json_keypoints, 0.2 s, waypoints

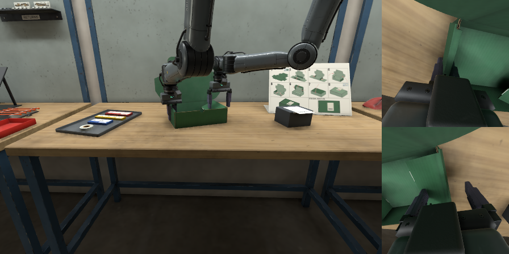R 414 -51 72, 0 0 -100, -16 -99 0, 93. L 455 196 31, 0 -1 -100, -16 -99 1, 15. Base. Camera -443 521 323, 85 -40 -34, -43 -90 -2
{"right": {"points": [414.2, -50.6, 192.1, 423.6, 5.4, 72.1, 404.9, -106.4, 72.1]}, "left": {"points": [454.7, 197.4, 151.4, 452.4, 179.0, 31.5, 458.0, 213.9, 31.2]}, "base": [0.0, 0.0, 0.000]}

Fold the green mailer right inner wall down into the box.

{"right": {"points": [415.2, -50.8, 167.1, 420.5, -10.8, 47.1, 408.0, -90.2, 47.1]}, "left": {"points": [451.4, 193.1, 145.4, 449.2, 178.7, 25.4, 453.8, 207.4, 25.4]}, "base": [0.5, -0.2, 0.000]}
